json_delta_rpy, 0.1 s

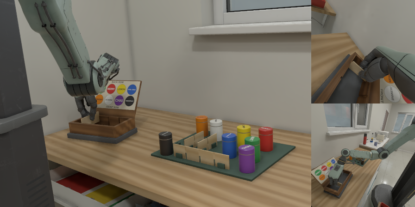R 685 358 880, 18 6 -98, 4 100 7, 0, tips 20 47 148, 30 65 150, 8 65 150, -14 52 67. Base. Camera -542 -577 1274, 87 44 -23, 43 -90 -8

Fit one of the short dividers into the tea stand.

{"arm": {"position": {"x": -0.1, "y": -0.3, "z": -5.3}}}
